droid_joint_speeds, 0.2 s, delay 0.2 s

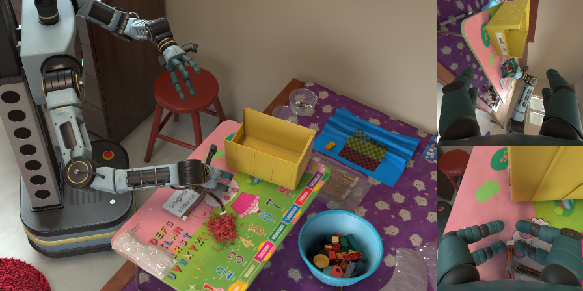R joints 5 64 13 83 97 -84 28, 483 -463 742, 40 51 -76, 79 -61 0, 14, tips 19 -15 109, 19 15 109, -19 15 109, -19 -15 109. L joints 45 8 -52 109 -134 53 2, 451 -188 878, 32 -89 -31, 10 -29 95, 112, tips 19 66 131, 19 -66 131, -19 -66 131, -19 66 131. Torso joints 482. Camera 274 -1676 2259, 12 66 -75, 98 -18 0

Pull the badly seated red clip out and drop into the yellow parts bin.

[0.00, 0.00, 0.00, 0.00, 0.00, 0.00, 0.00, 0.97, 0.000, 0.000, 0.000, 0.000, 0.000, 0.000, 0.000, 0.000, 0.000, 0.000, 0.000, 0.000, 0.00, 0.00, 0.00, 0.00, 0.00, 0.00, 0.00, 0.00, 0.000, 0.000, 0.000, 0.000, 0.000, 0.000, 0.000, 0.000, 0.000, 0.000, 0.000, 0.000, 0.000]
